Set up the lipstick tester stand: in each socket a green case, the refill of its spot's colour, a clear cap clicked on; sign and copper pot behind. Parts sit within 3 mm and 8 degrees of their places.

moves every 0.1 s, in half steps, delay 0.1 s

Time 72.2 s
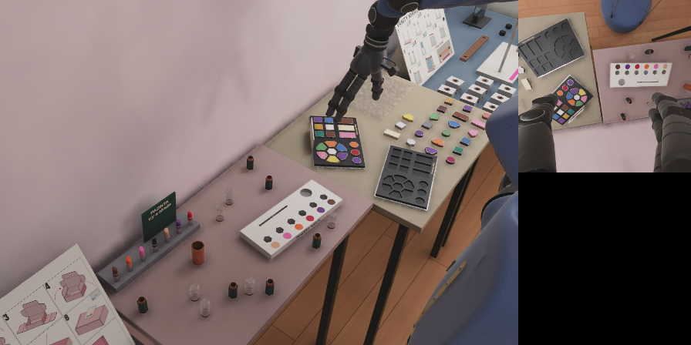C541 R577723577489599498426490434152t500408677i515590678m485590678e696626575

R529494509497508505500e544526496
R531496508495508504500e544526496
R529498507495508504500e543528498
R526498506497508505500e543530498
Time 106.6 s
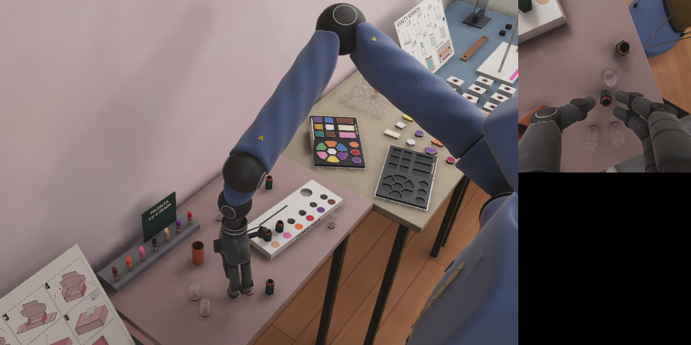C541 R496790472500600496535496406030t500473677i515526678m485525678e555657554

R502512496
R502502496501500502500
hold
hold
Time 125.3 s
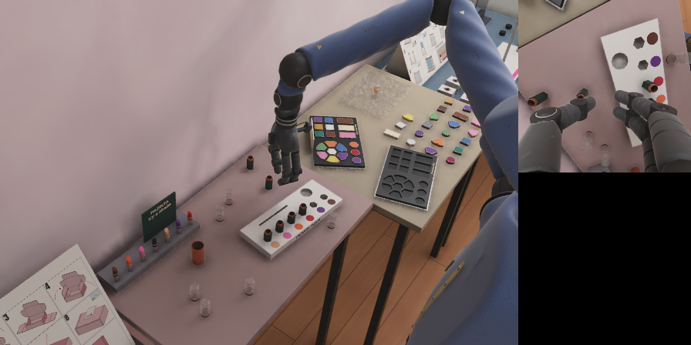C541 R525779568501600496545496411029t500474677i515525678m485525678e624654594

R465514545501490502500
R480520525503494500500
R492518509503496500500
R498512501
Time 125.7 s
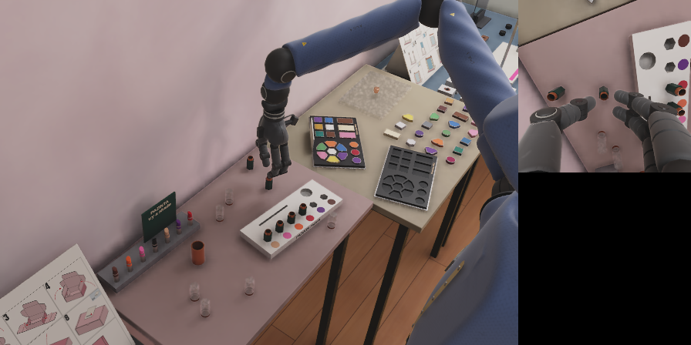C541 R520782575501600496550496413029t500474677i515525678m485525678e620656593

R502508499
R500504497
hold
hold
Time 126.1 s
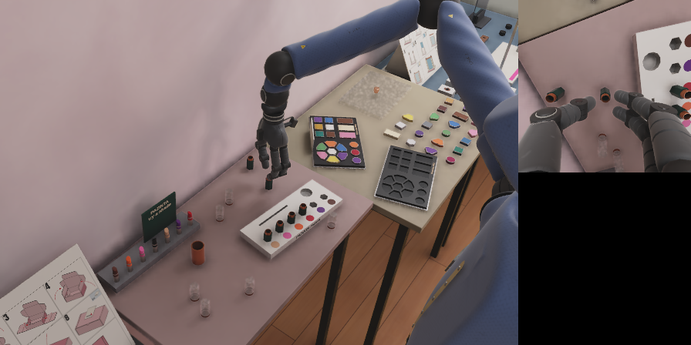C541 R519784575501600496550496414029t500474677i515525678m485525678e619657594

R500498497
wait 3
R500512497
R500526497
R500534497e496536511
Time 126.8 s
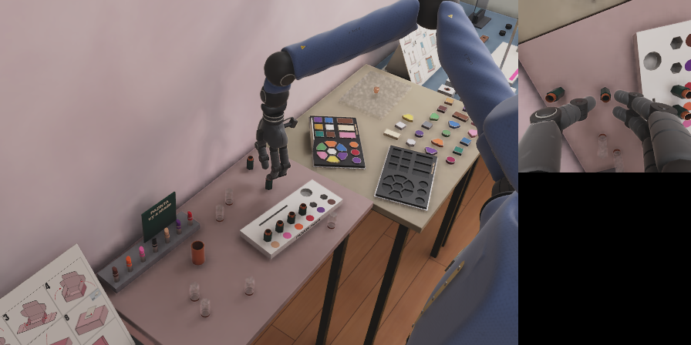C541 R519787575501600496550497414029t500474677i515525678m485525678e619659594

R499530498e503548516
R500524497e503540513
R500514497
R500504497
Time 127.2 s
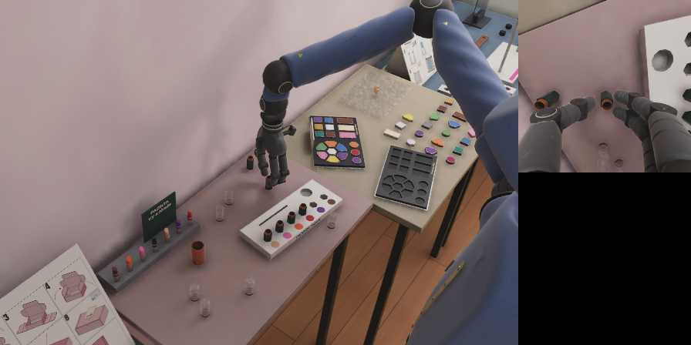C541 R519793575501600496550496414029t500474677i515525678m485525678e618666596

hold
hold
hold
hold
Rt500505500i500496500m500495500
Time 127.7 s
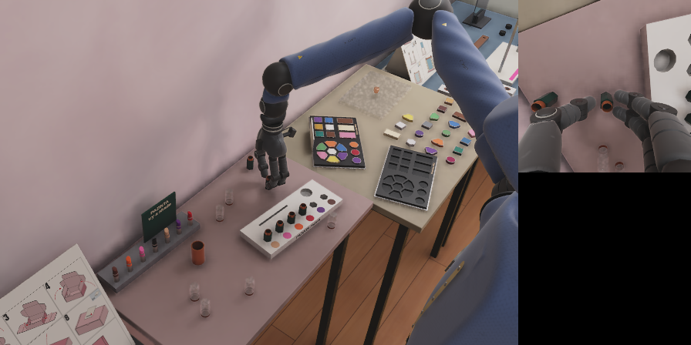C541 R519794575501600496550496414029t500474677i515525678m485525678e618666596

hold
Rt500505500i500496500m500495500
Rt500505500i500496500m500495500
Rt500505500i500496500m500495500
